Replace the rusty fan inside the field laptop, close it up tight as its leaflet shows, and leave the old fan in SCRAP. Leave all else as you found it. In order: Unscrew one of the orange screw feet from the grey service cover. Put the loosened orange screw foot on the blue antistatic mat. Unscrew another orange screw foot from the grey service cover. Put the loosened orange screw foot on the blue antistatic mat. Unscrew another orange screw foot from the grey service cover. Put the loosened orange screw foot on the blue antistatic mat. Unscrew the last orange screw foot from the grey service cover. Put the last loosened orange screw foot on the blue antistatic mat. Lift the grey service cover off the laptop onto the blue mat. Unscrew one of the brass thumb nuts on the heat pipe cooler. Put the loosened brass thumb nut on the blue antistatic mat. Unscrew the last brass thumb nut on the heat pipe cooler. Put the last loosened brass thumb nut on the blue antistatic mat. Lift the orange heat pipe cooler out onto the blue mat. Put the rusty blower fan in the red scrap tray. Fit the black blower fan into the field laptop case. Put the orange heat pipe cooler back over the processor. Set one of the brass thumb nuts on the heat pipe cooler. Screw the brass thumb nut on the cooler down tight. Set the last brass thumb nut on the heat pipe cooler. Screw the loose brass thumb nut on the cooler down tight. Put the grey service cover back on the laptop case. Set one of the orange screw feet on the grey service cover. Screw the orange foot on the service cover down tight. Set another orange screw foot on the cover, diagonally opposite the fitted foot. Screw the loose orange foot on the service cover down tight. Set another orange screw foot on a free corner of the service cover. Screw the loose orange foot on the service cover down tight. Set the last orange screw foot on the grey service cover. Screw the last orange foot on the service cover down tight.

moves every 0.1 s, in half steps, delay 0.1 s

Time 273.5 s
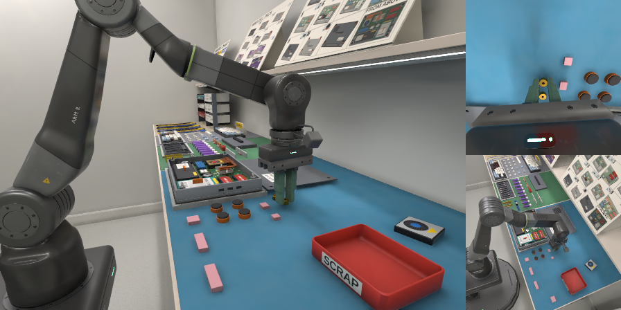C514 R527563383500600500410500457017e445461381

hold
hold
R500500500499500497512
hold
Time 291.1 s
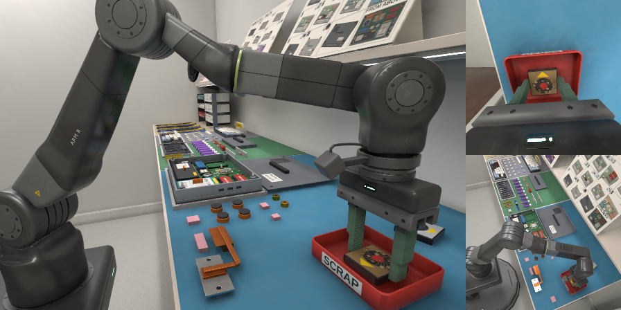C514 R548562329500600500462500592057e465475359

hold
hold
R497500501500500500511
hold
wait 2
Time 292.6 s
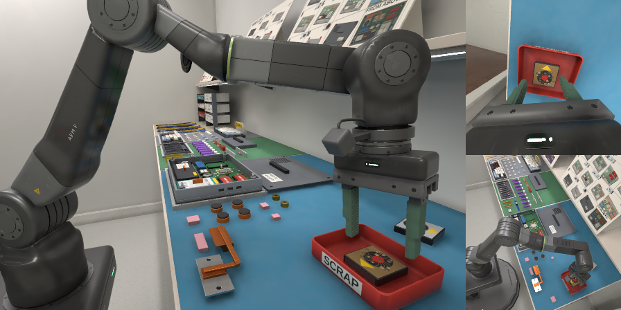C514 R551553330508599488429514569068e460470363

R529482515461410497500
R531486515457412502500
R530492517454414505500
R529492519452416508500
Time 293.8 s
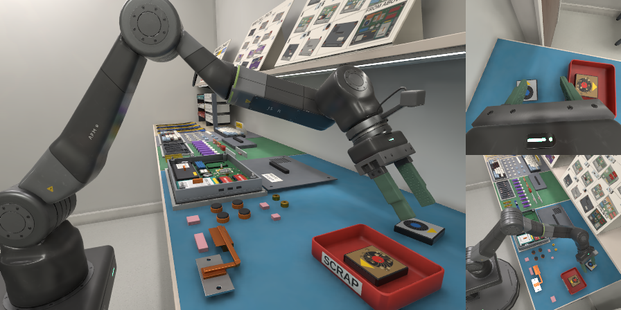C514 R575550346536579450419500441068e467476378

R540510538
R526516522
R511518510
R501516503
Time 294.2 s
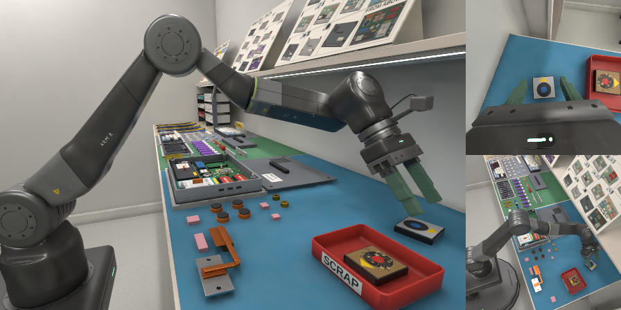C514 R582554351536579450419500442068e473481381

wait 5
R497498501
hold
hold
R497498501
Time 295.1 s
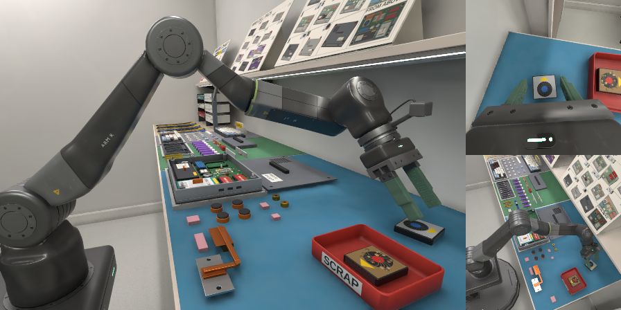C514 R581555351536579450419500442068e473481381

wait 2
R497510501500500500504
R497522501
R497528501
R498526499
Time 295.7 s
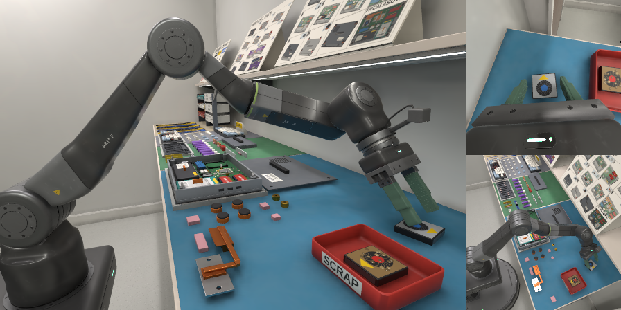C514 R581559352536579450419500442071e474482381

R498520499
R498512499
R497504501
hold
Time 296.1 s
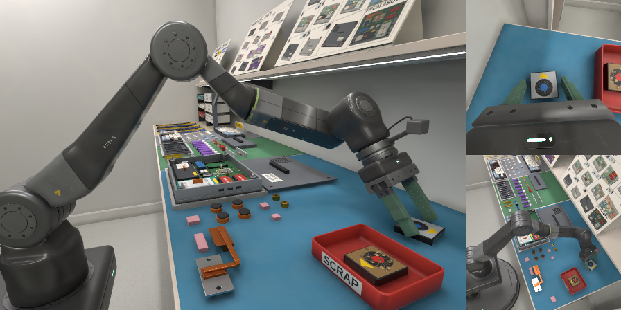C514 R581562351536579450419500442072e475483381

hold
hold
R498498499500500500478
hold
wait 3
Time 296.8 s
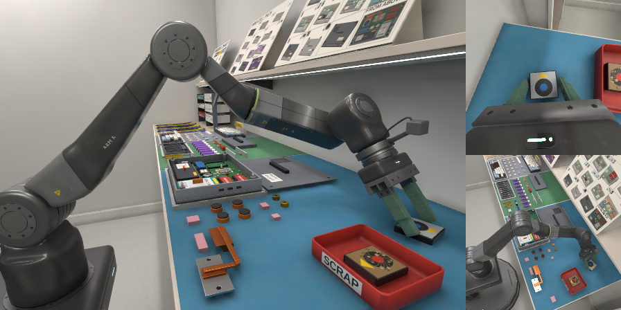C514 R581562351536579450419500442057e475483381

hold
R494492506500496500500
R489480513501490503504
R473470527502484505500
R454470545504480506500
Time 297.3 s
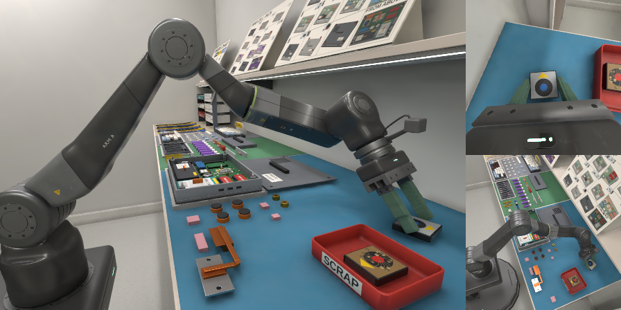C514 R580560353537580452422499438057e471480382

R440468561506476506500
R430468571506476506500
R427468574504476506500
R424470575504474506500
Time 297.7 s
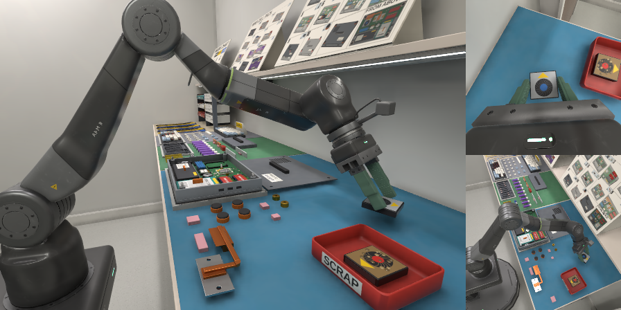C514 R567553367541583462434499425057e456468384

R424472575504474506500
R424476577503476503500
R423480579503476503500
R423482579503474503500
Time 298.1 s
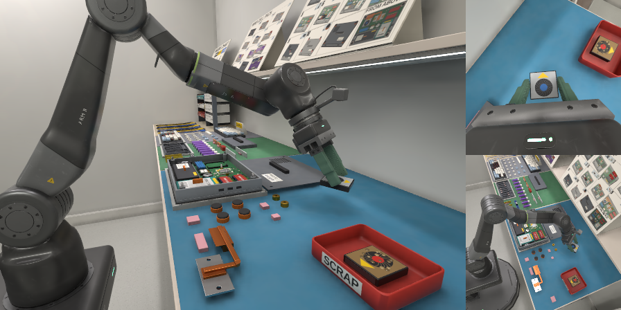C514 R551548383545585472449499414057e440459386

R424486577503474503500
R422492576504474501500
R423494579504474501500
R421496578502474501500
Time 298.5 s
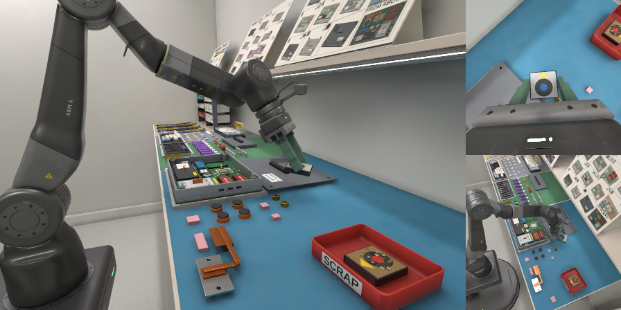C514 R535546400548586483466500406057e426454386

R421498578503474499500
R422500576503474499500
R424498577503474499500
R423498579501476496500
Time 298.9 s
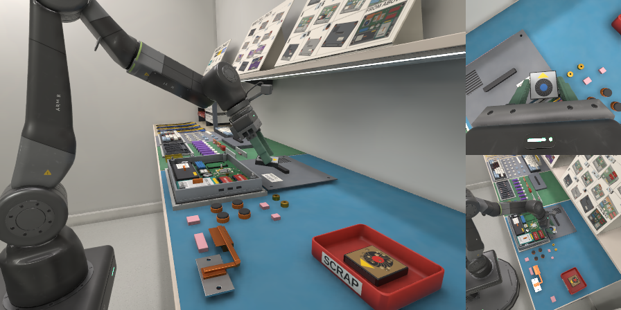C514 R518545416551585493485501401057e415451385

R423498579501476496500
R423500579501474496500
R426498577502474494500
R429498574502474494500
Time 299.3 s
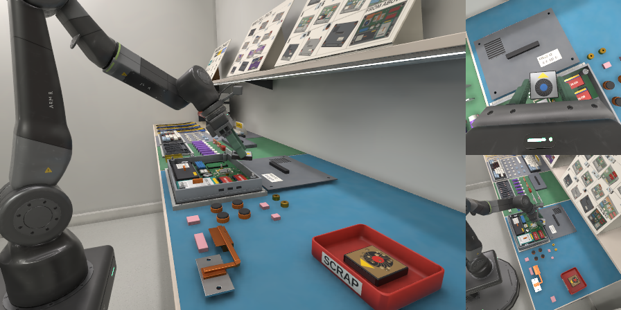C514 R502545433555584503503501400057e407450383

R436498566500474494500
R443502558500476494500
R455506550501476492500
R466512537501478492500
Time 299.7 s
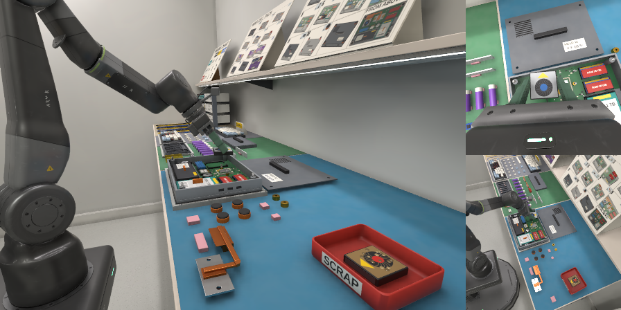C514 R488546447558581513521501402057e403449382

R479516522500484494500
R490518509501492498500
R499514502
hold
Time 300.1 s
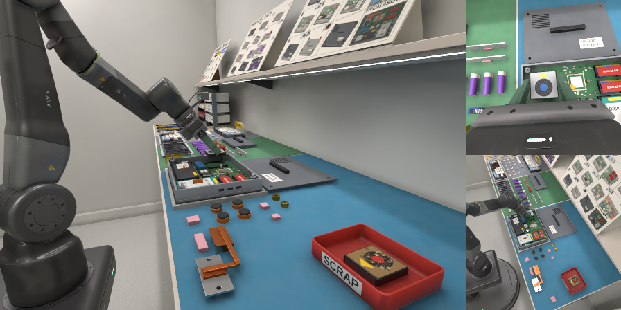C514 R484549451559579519531500405057e404449383

hold
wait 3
R501500496
hold
hold
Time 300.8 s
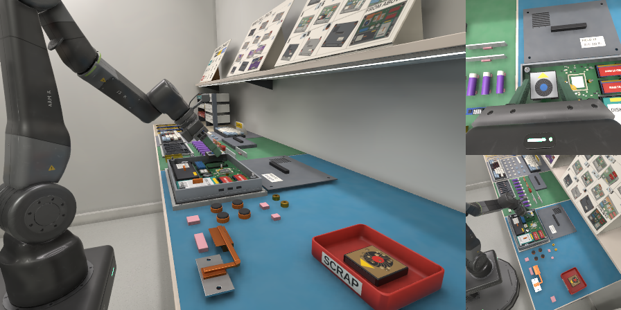C514 R485550451559579519531500405057e404449384

hold
R500510500
R500522500
R501530498
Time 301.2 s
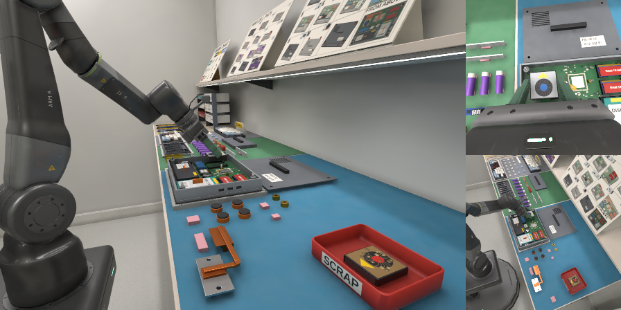C514 R485552451559579519531500405057e405450385

R501528498
R499520497
R498514499
hold
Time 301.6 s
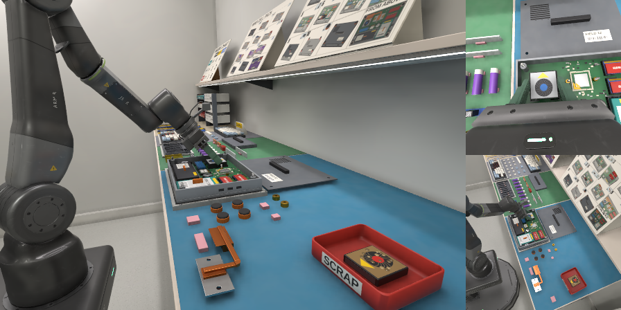C514 R485557451559579519531500405057e407450388

hold
R501500498
hold
R501500498500500500510
R501500498500500500504
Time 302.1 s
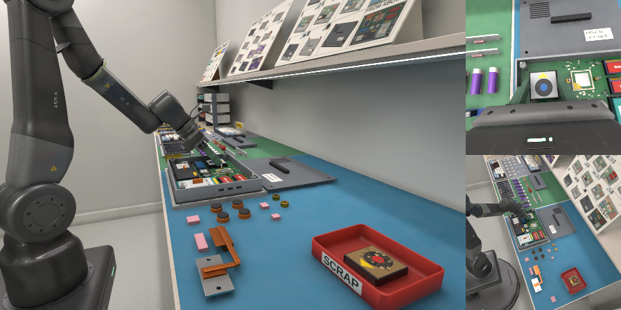C514 R485557451558579519531500405057e407450388

hold
hold
hold
hold
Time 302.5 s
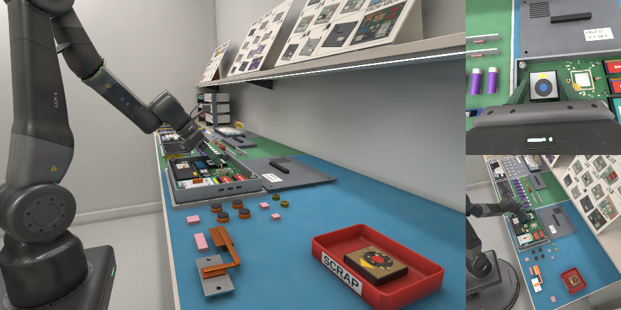C514 R485557451558579519531500405064e407450388

R500496500
R500482500
R499464496502502501500
R501444485512518508500
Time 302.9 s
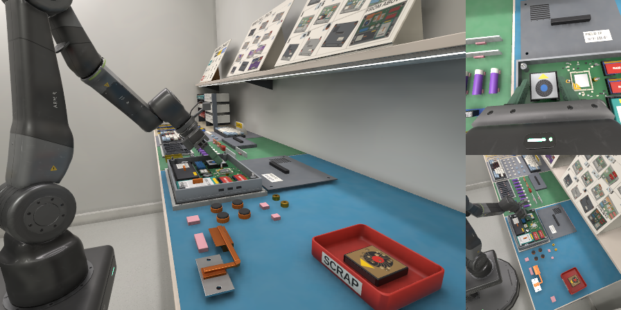C514 R485553451558579519530500405061e405450386

R500436470524536517500
R501450439530550523500
R505474404533558527500
R509492386533562527500
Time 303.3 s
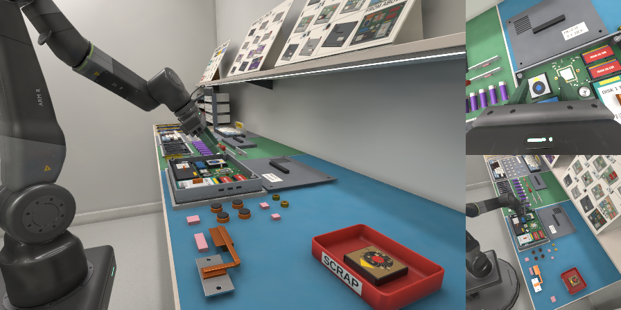C514 R486543438552584517496523403061e398448374

R507504379529564525500
R508508377527564527500
R508510377527566527500
R510510378525566524500
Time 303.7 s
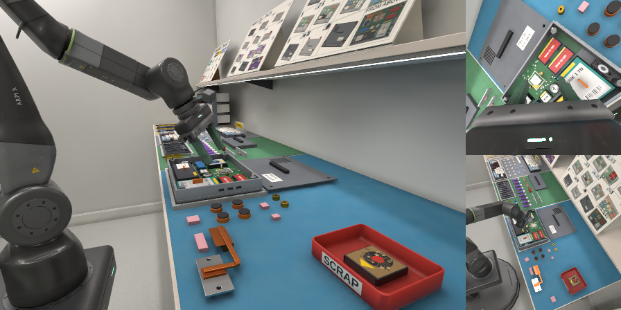C514 R487545413542590515448537423061e391448366

R508510377522568523500
R508508377519568524500
R508508377519570524500
R510510378517570523500
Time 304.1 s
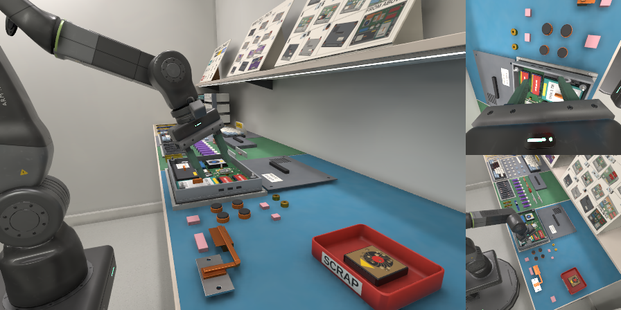C514 R489546388533594512413535465061e389448368

R510510378513570522500
R508510376511570523500
R508510376511572523500
R508510377510572520500
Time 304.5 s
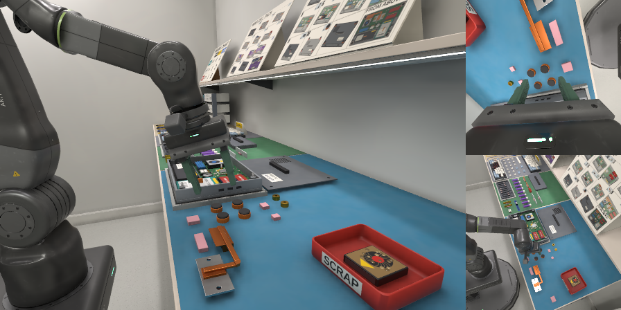C514 R490548362522597508403520516061e396448370

R506510381506574519500
R506508389503574520500
R504508400501574520500
R504510412500574519500
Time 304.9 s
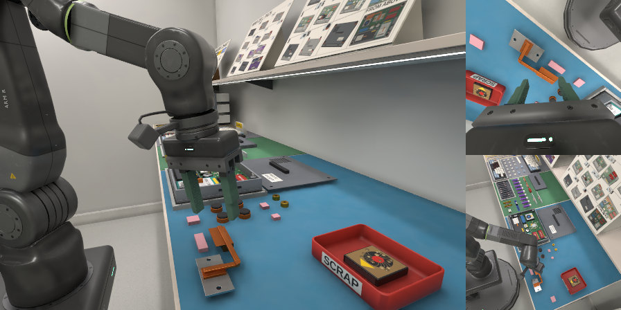C514 R492549339512599504424506565061e409449368

R503514427500572517500
R500520447499568515500
R498524465495560513500
R499524485497536509500
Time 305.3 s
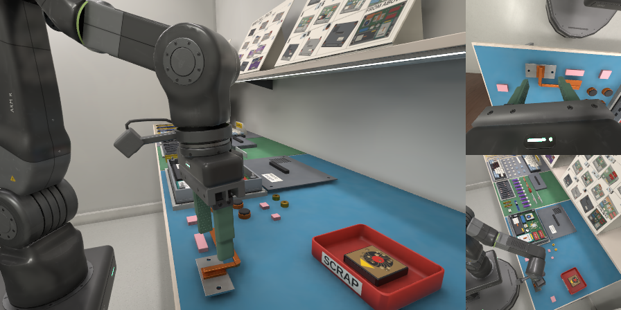C514 R492553327501600501464500593061e419451364

R499520496
hold
R497502501498500499500
hold
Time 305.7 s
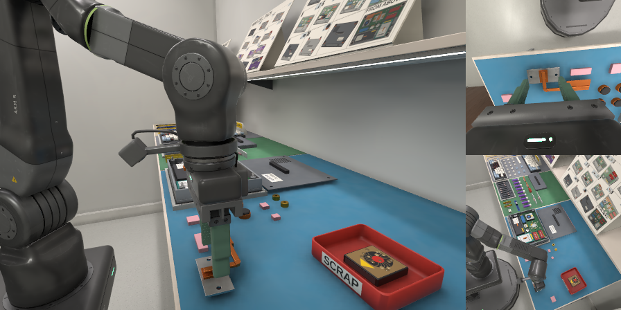C514 R492556326500600500469500595061e421451363

hold
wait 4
R499500504
hold
hold
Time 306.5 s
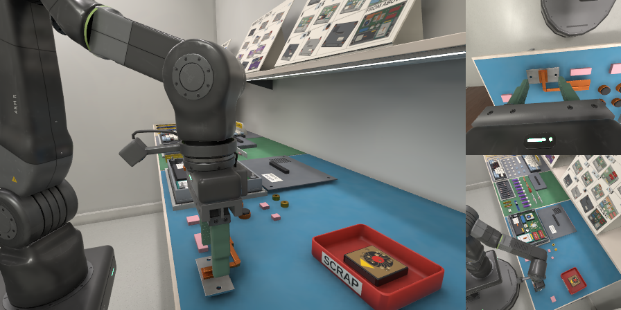C514 R492556327500600500469500595061e421451363

R498498499
R498504499500500500471
R497512501
R499520502
R499522502
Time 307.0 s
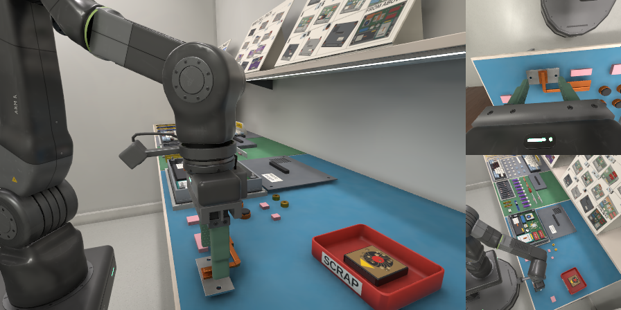C514 R492558327500600500469500595053e422452363

R499520502
R497514501501500498500
R497508501
hold
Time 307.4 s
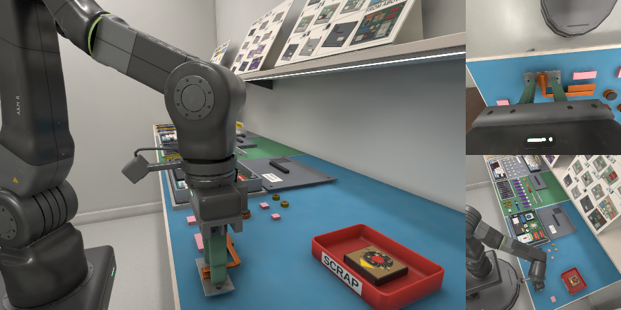C514 R492562327500600500469500595032e423452362

hold
R499500502500500500477
hold
hold
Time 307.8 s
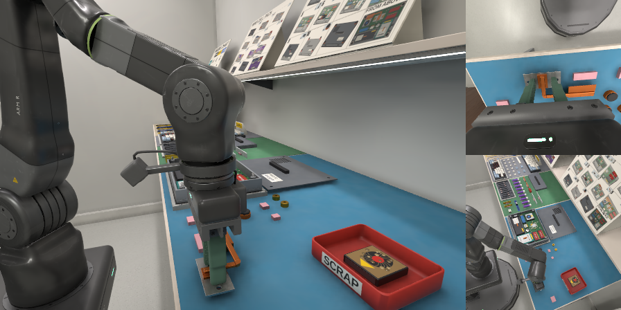C514 R492562327500600500469500595032e423452362

hold
hold
hold
R499498502
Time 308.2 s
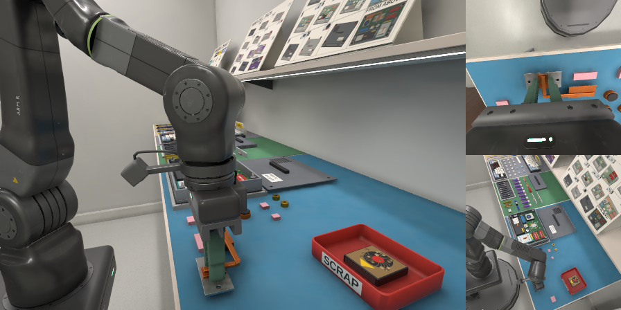C514 R492562327500600500469500595019e423452362

R499488510
R499474521
R499464544
R497462567
R498460589
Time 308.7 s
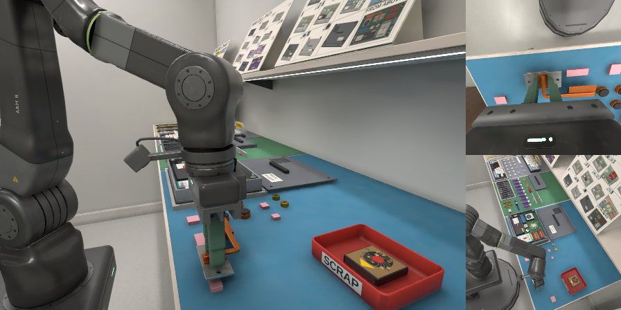C514 R492557333500600500469500595019e418451366

R500458602
R499460610
R499464614
R499472616
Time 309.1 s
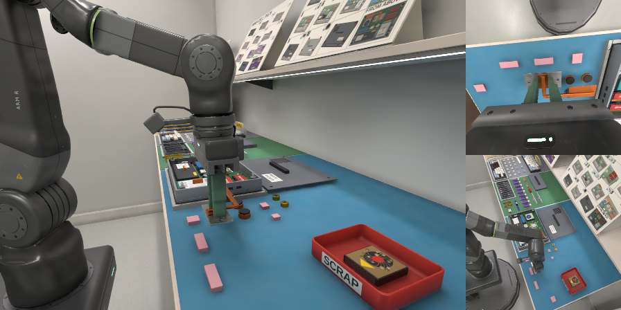C514 R492549355500600499469501595019e409449371

R500478619
R500486619
R500492619
R499496621
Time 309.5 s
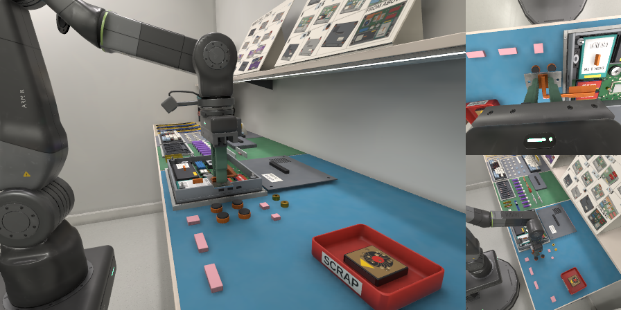C514 R492545380500600499469501595019e407449374

R499498621
R500500619
R501498617
R500498608
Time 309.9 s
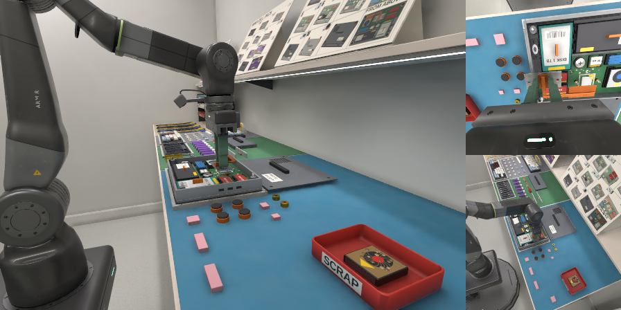C514 R492545405500600499469501595019e411450380

R499500597
R500502583
R500506570
R501514551
